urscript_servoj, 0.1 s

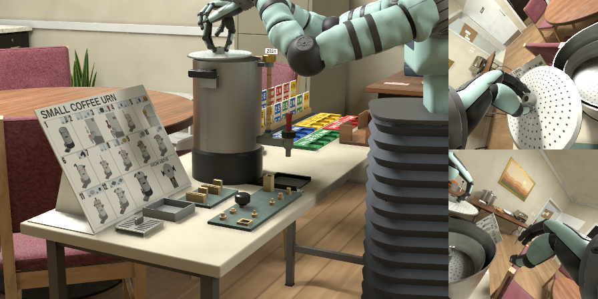R joints 53 49 -19 85 103 -62 9, 617 -187 401, 23 50 -84, 73 48 48, 32, tips 13 17 105, 20 61 105, 6 61 105. L joints 67 21 -27 94 81 -143 107, 556 75 376, 0 0 -100, -99 -11 0, 17, tips 13 -22 104, 20 -53 105, 5 -51 106. Torso joints 309. Base. Camera 311 1824 548, 13 -96 -24, -99 -13 0
servoj([0.9199, 0.8488, -0.3306, 1.4762, 1.7981, -1.0882, 0.1557]) # right
rq_move(154) # right
set_thumb([0.013, 0.017, 0.105]) # right
set_index([0.020, 0.061, 0.105]) # right
set_middle([0.006, 0.061, 0.105]) # right
servoj([1.1676, 0.3613, -0.4739, 1.6470, 1.4111, -2.5032, 1.8628]) # left
rq_move(201) # left
set_thumb([0.013, -0.022, 0.104]) # left
set_index([0.020, -0.053, 0.105]) # left
set_middle([0.005, -0.051, 0.106]) # left
set_torso([0.309])
set_base([0.000, 0.000, 0.0000])

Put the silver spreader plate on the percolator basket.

servoj([0.9194, 0.8490, -0.3301, 1.4766, 1.7990, -1.0882, 0.1552]) # right
servoj([1.2492, 0.2555, -0.5359, 1.5396, 1.3569, -2.4739, 1.9059]) # left
rq_move(248) # left
set_thumb([0.014, -0.034, 0.101]) # left
set_index([0.019, -0.046, 0.103]) # left
set_middle([0.005, -0.046, 0.103]) # left
